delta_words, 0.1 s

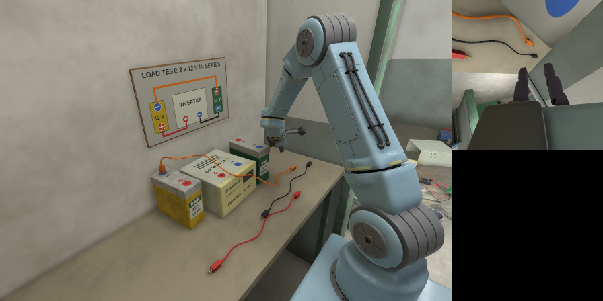R 207 412 831, 29 84 45, -22 -40 89, 25. Base. Camera 576, -3 44 90, 100 6 0

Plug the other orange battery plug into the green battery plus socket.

R right 25 down 21 away 23 tipnear 6 ccw 6 tipright 3 B500500500
